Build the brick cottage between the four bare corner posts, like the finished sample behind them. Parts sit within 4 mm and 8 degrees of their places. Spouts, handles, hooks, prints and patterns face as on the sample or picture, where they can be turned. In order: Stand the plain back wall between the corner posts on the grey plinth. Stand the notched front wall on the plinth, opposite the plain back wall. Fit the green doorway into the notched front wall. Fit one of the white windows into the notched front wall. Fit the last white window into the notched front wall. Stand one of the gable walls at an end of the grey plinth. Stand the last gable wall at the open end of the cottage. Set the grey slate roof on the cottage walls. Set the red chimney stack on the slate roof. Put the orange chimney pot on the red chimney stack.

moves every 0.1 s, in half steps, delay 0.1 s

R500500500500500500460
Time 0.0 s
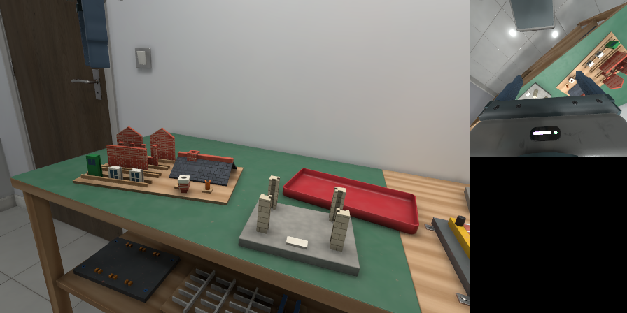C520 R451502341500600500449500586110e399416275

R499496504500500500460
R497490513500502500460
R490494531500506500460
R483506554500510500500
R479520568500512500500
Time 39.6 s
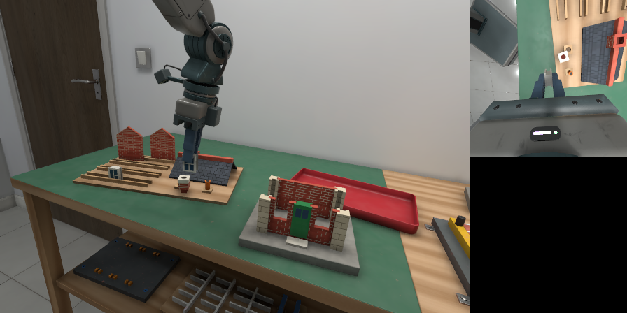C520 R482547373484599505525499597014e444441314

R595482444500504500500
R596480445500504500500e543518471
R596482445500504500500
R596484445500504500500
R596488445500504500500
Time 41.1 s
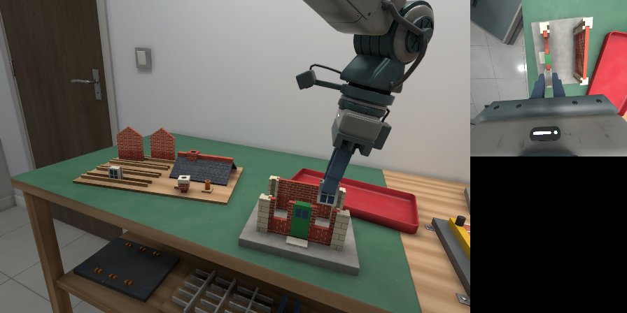C520 R539545341484599506533499595014e471462302

hold
R499506502
R500512503
R500514500
R500512500
R500512500
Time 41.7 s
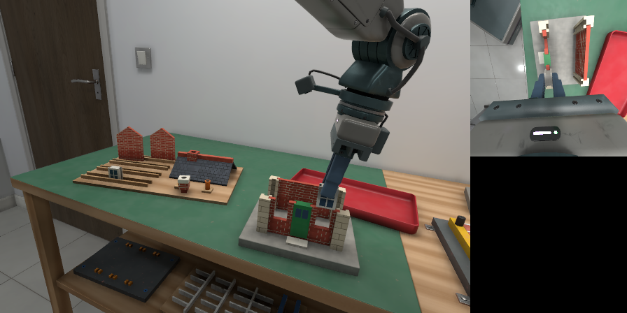C520 R539547341484599506533499595014e472463302

R502512501
hold
R500502500
hold
hold
R500510500
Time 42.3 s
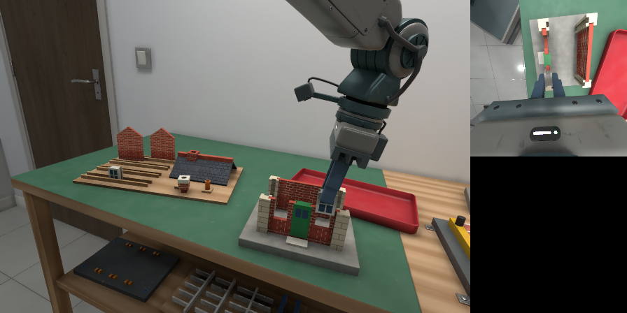C520 R539549341484599506533499595014e472463303

R500520500
R500530500
R500534500
R500528500
R500518500
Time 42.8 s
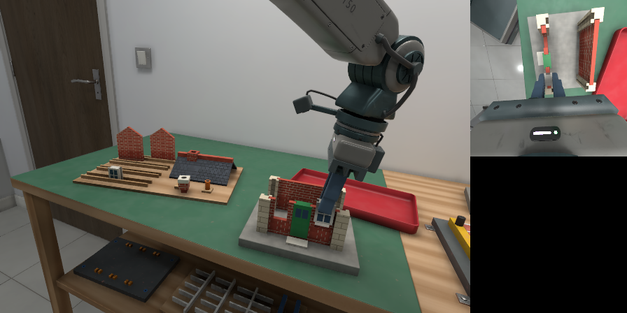C520 R539555341484599506533499595014e473466303

hold
hold
R500504500500500500511
hold
hold
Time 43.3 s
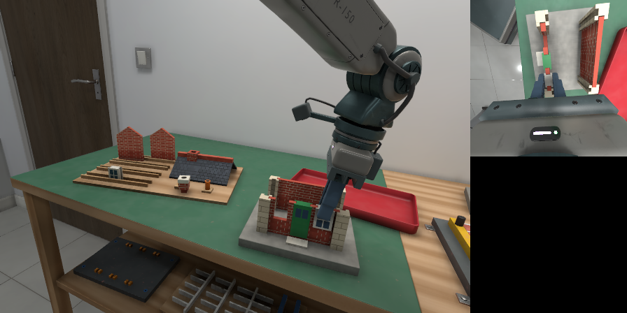C520 R539557341484599506532499595025e474467303

hold
R500496500
R500486500
R497474500
R482458509
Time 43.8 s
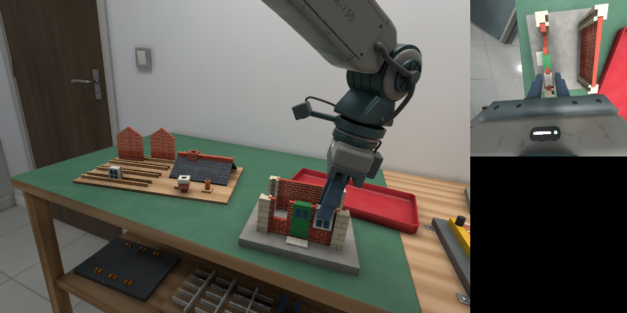C520 R539555341484599506533499595025e473465303

R463452519499498502500
R440460530
R425478539500498500512
R410490547500498500500
R405498550
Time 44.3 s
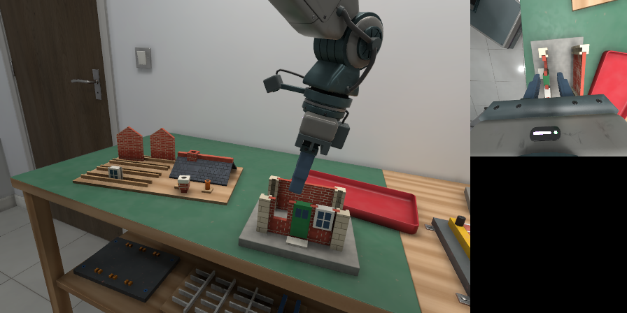C520 R525547348484599506531499595037e465455305

R401502552500496500500
R401504552
R401506552500496500500
R402508551499496502500
R402508551e465480517
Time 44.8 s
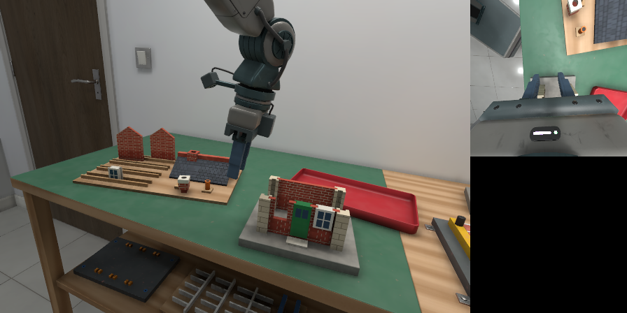C520 R496548363484599505528500596037e450443311

R402508551502496501500
R402508551502496501500
R401510552500496500500
R401510552500496500500
R402510551500496500500
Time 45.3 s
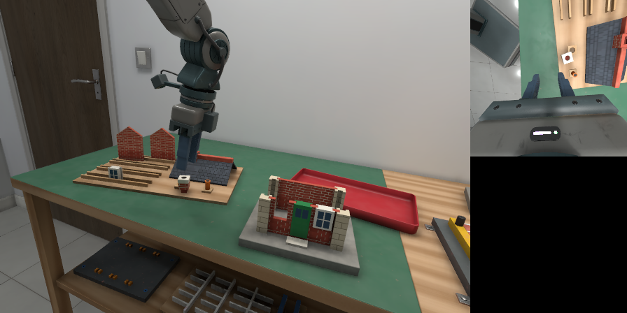C520 R470551377484599505525499597037e440440317

R403508549499496502500
R403508552
R401508552500498500500
R402508551500496500500
R406510549
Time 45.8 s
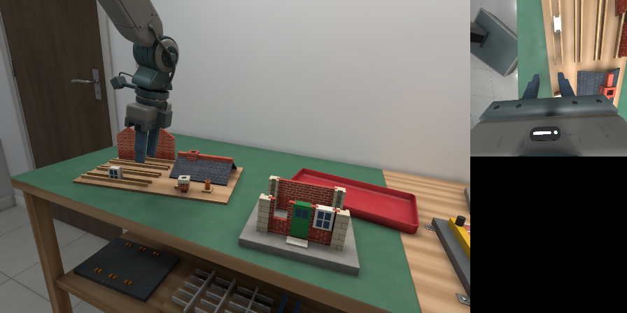C520 R444553391483599504522500598037e429440325

R413514547500498500500
R423520542
R435526534502498501500
R458528522
R478524510
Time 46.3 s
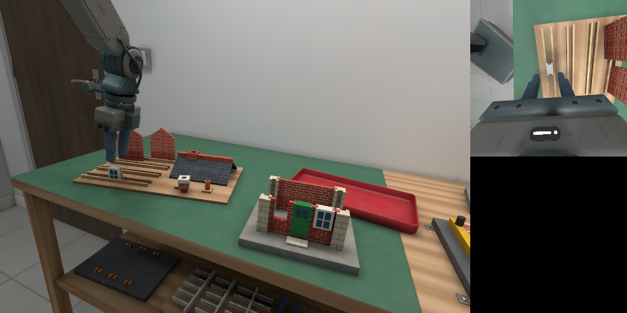C520 R425559400483598503520500598037e422443333

R492514504
R499504502500500500500
hold
hold
R501506498
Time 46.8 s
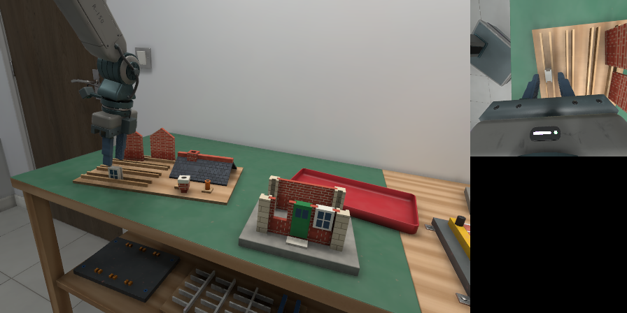C520 R424561401483598504520500598037e422444334

R500512500
R500524500
R502530501
R502526501
R500516500
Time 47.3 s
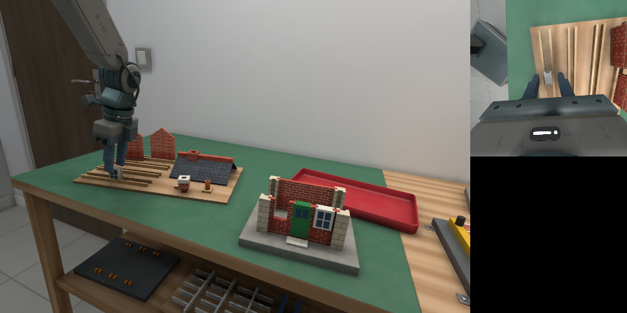C520 R424566401483598503520500598037e423447337

R500508500
hold
hold
R500498500500500497476
hold
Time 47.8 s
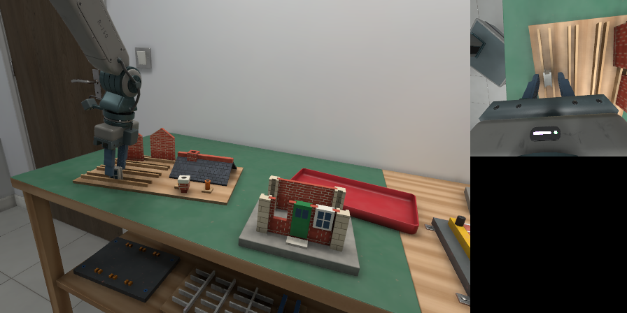C520 R424567401483599503520500598035e423448337

R498500499500500500500
hold
hold
hold
R500488500
R503476497
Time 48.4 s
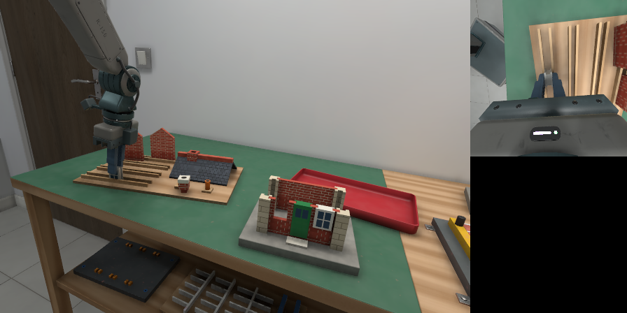C520 R424567401483599503520500598015e422447337

R516460490
R535454480
R556458469
R568468460500502500500
R581476454500504500500
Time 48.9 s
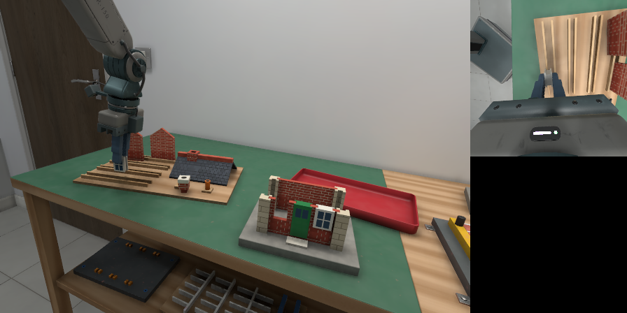C520 R433557396484599504520500598015e425441329

R590478450
R594480448500504500500
R594480448500504500500e539492460
R592480447500504500500
R595482447500504500500
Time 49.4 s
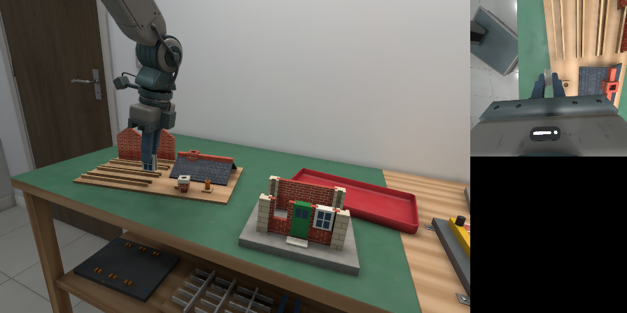C520 R457552383484599504524500597015e435438319

R594480448500504500500
R594480448500504500500
R592482447500504500500
R592482447501504498500
R594482448501504498500
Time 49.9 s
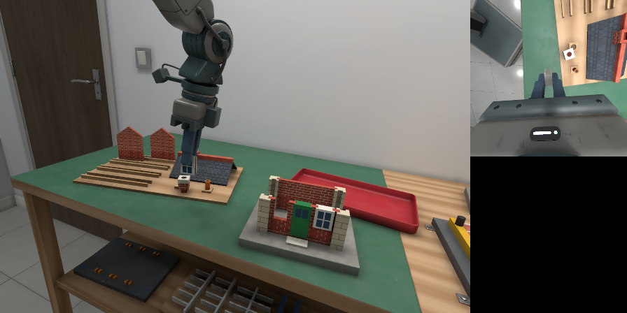C520 R482547369484599505527499596015e444439311

R594480448500504500500
R594480448500504500500
R592482447500504500500
R587488450500504500500
R583496455
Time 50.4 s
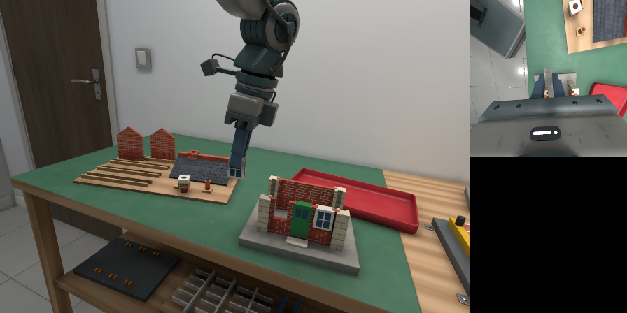C520 R506541355484598507531499595015e454443305

R571508460501502498500
R557514467
R535518480
R519520490
R508512496
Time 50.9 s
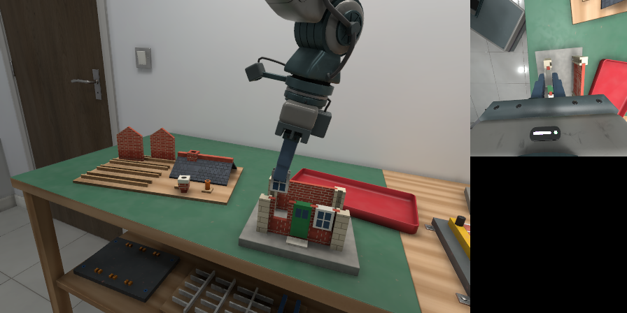C520 R521544347484599507532498595015e460449303

hold
hold
R499500502
hold
hold
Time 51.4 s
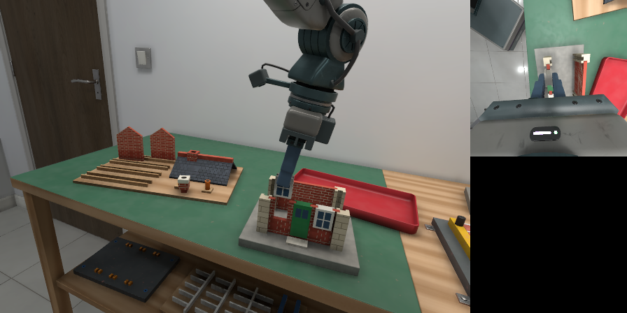C520 R522545347485599507532498595015e461450303

R499504502
R500510503
R502512501
R502512501
R500512500
R500512500
